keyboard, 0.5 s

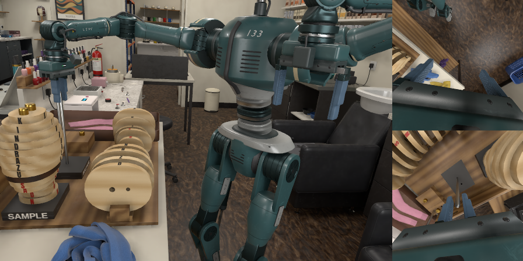R -434 243 924, 0 100 0, -22 0 -97, 22. L 223 133 555, 0 100 0, 66 0 -75, 110. Base. Camera 1324, 2 34 94, 100 -6 0

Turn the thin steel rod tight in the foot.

R> q5 x16
